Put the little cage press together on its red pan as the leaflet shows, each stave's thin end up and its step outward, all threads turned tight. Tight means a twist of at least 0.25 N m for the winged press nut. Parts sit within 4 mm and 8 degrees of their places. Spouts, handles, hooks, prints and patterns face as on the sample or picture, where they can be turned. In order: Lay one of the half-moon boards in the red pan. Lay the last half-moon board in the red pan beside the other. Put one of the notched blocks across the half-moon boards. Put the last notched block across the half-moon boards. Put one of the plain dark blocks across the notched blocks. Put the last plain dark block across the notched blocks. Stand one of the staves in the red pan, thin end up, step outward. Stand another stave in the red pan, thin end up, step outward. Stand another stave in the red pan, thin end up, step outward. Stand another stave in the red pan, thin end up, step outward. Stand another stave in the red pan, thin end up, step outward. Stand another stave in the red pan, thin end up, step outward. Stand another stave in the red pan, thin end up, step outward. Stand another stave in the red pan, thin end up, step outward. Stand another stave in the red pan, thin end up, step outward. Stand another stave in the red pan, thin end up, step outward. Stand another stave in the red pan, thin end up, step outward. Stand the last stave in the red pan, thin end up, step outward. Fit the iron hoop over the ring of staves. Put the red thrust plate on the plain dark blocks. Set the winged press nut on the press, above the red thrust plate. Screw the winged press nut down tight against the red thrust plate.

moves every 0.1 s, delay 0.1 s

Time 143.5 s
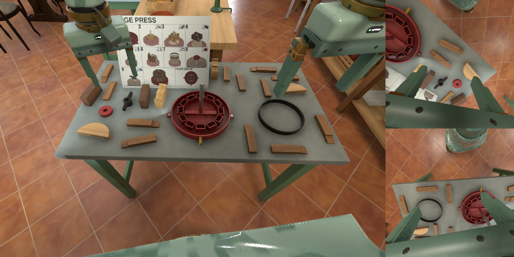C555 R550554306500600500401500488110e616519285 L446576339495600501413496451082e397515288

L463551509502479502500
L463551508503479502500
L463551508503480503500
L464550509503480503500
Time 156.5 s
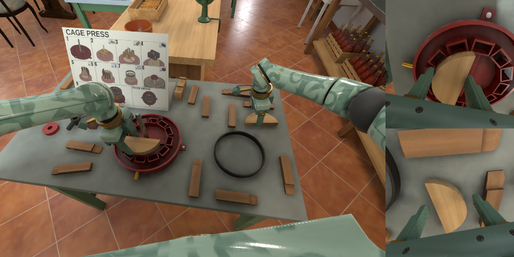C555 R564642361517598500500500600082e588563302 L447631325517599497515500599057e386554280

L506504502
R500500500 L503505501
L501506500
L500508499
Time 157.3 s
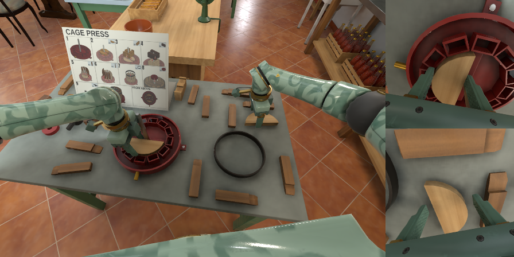C555 R564643361517598501499500600082e588565301 L449636325516599497516500599057e389557282

hold
hold
R500499499500500500460 L500499499500500500510
R500499499500500500460 L500499499500500500508
R500500500500500500460
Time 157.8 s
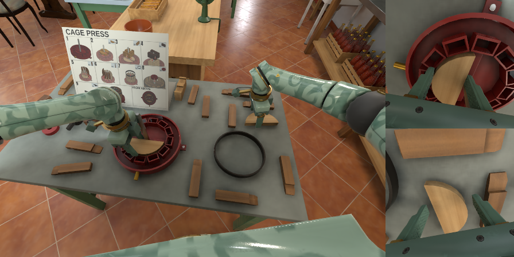C555 R564643361517598501499500600067e588565301 L450636325516599497516500599059e389557282

R500500500500500500490 L500500500
R500500500500500500490 L499499500
R500500500500500500490 L499497500
R500498500 L496492501501499500500
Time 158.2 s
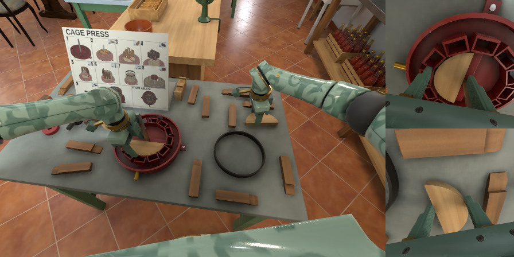C555 R564643361517598501499500600057e588565302 L449636325516599497516500599065e389557282

R500495499 L493485502503497501500
R498489499500501500500 L486477505506493502500
R495482498500502500500 L477470508510486504500
R486475495500503500500 L469464514515479505500
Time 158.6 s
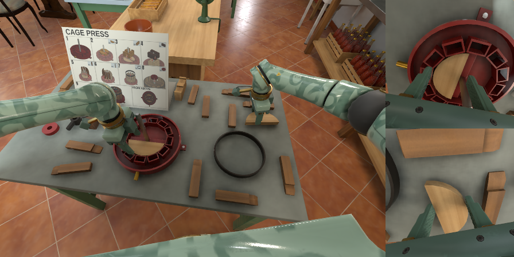C555 R564641361517598501499500600057e589564301 L446630327515599502511496599065e385554280

R473472491500505500500 L464461517519474505500
R459475487500507500500 L463462519521473503500
R447479483499509500500 L464465518522474501500
R440483481499509500500 L471473515519478500500
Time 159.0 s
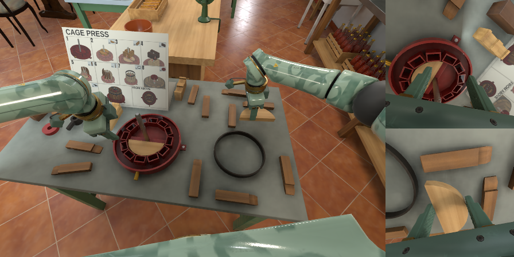C555 R554631358517599500506499600057e588560304 L432615334504595530479471593065e376546272

R437487480500509500500e467494513 L480481510514484500500
R439491479500509500500 L489490506508491500500
R441494479500508500500e462496510 L496496502
R450496481500507500500e466497507
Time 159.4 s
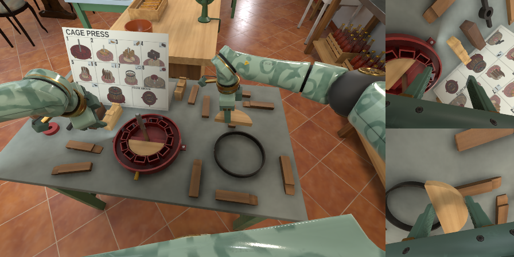C555 R528626351517598497520500598057e575558309 L423606339495587549458453578065e371544266

R463497486500505500500
R479498492500503501500
R492499496
hold
